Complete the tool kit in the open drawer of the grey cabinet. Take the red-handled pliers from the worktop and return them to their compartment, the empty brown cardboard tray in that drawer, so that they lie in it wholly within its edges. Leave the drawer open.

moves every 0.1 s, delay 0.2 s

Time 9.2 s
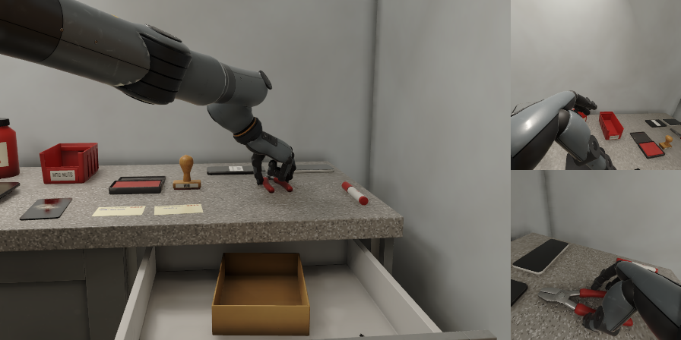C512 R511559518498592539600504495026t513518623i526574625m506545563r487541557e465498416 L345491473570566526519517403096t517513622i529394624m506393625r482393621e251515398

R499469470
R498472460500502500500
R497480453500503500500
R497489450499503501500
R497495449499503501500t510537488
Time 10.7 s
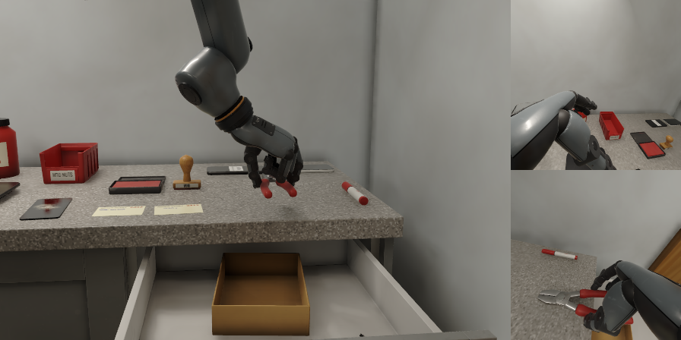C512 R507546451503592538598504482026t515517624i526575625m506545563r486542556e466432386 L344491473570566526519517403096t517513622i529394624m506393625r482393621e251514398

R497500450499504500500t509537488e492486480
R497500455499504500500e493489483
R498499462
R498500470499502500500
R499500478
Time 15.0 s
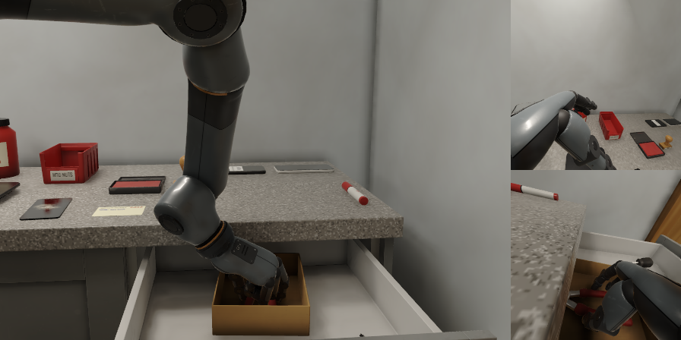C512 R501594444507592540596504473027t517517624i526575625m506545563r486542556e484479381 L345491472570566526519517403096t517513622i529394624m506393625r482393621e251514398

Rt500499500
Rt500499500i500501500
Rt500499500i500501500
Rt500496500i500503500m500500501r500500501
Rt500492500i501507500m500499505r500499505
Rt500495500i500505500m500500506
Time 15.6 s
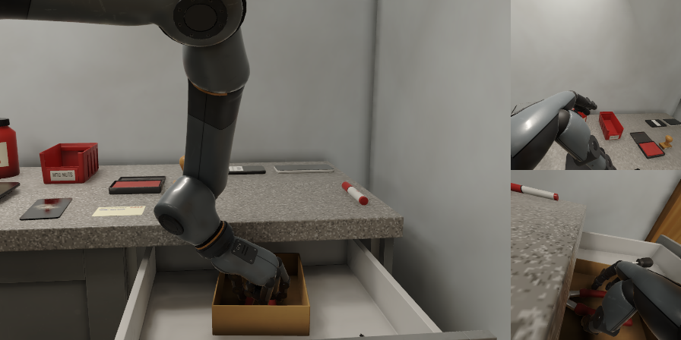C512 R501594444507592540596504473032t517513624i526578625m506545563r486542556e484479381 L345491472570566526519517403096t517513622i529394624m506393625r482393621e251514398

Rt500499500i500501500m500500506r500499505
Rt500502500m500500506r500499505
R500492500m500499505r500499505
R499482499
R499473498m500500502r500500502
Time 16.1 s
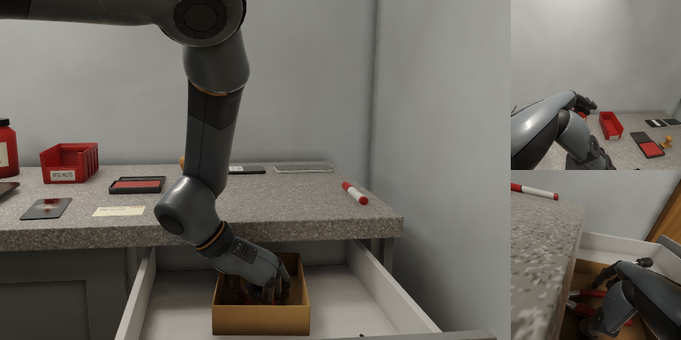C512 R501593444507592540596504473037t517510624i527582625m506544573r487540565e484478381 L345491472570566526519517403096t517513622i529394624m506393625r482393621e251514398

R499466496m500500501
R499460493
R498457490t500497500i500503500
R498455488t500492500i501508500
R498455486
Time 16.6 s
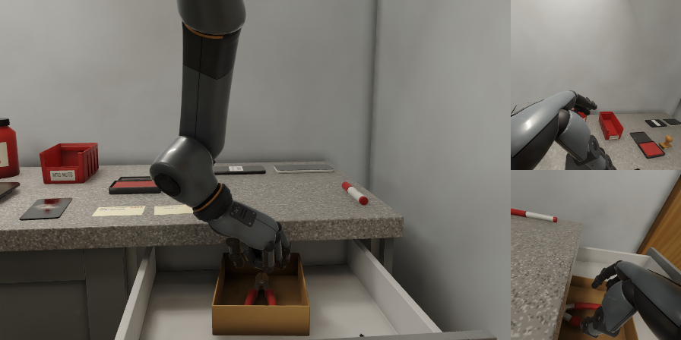C512 R500574440507591540596504473037t517510624i527583625m506544575r487540567e481458379 L345491472570566526519517403096t517513622i529394624m506393625r482393621e251514398

R498456485
R498459485500500501500
R499465487i500501500
R499472490
R500483494
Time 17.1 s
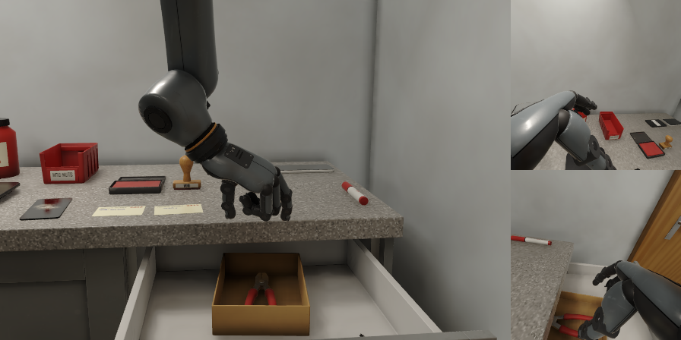C512 R499549432507592540596504473048t517502624i528590625m506544575r487540567e468432377 L344491472570566526519517403096t517513622i529394624m506393625r482393621e251514398

hold
hold
hold
R500500499
hold
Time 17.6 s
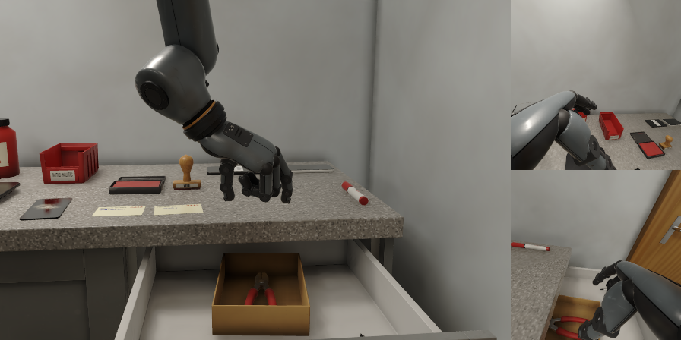C512 R499547431506592540596505473049t517502624i528590625m506544575r487540567e464427375 L345491472570566526519517403096t517513622i529394624m506393625r482393621e251514398

hold
hold
hold
hold
hold
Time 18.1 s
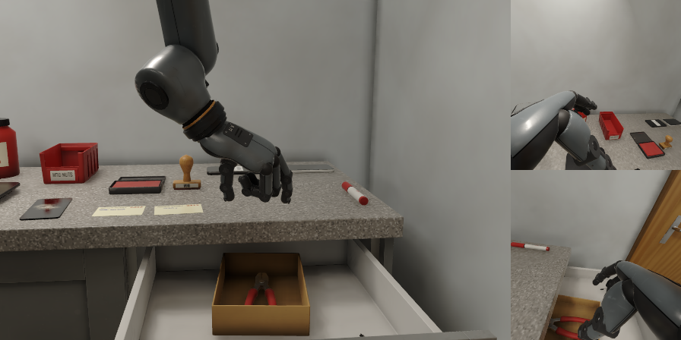C512 R499547431506592540596505473049t517502624i528590625m506544575r487540567e464427375 L345491472570566526519517403096t517513622i529394624m506393625r482393621e251514398

hold
hold
hold
hold
hold
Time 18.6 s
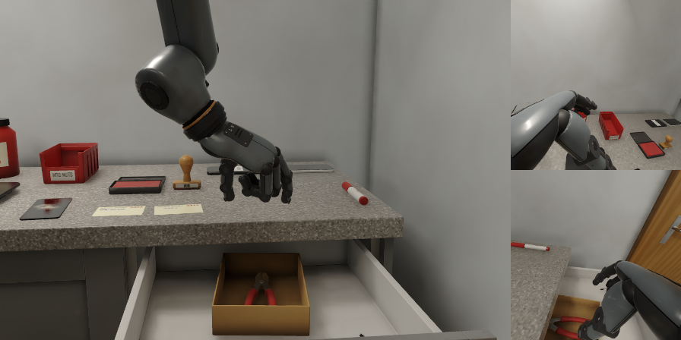C512 R499547431507592540596505473049t517502624i528590625m506544575r487540567e464427375 L345491472570566526519517403096t517513622i529394624m506393625r482393621e251514398

done
